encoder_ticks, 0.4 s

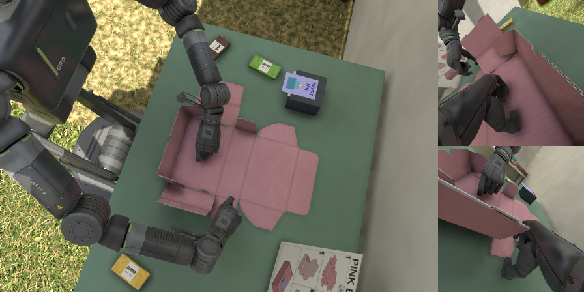R joints 47 26 -41 42 95 -69 -88, 546 -216 28, 4 17 -99, 22 96 17, 29, tips 16 16 107, 16 77 108, 6 44 74, -10 40 66, -21 39 60. L joints 42 21 -69 78 71 -52 -42, 415 -13 -1, 0 0 -100, -9 100 0, 28, tips 15 -17 107, 16 -76 107, 6 -44 74, -10 -40 66, -21 -39 60. Torso joints 377. Base. Camera 544 -383 1153, -7 32 -94, 96 29 3
2578,2349,1580,2529,3130,1264,1046,29,16,16,107,16,77,108,6,44,74,-10,40,66,-21,39,60,2530,2282,1261,2937,2856,1462,1565,28,15,-17,107,16,-76,107,6,-44,74,-10,-40,66,-21,-39,60,377,0,0,2048

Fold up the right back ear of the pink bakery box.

2586,2307,1588,2431,3131,1276,979,29,16,16,107,16,77,107,6,44,74,-10,40,66,-21,40,60,2525,2280,1260,2924,2863,1466,1548,30,13,-16,108,15,-77,108,6,-44,75,-10,-41,67,-21,-39,60,377,0,0,2048
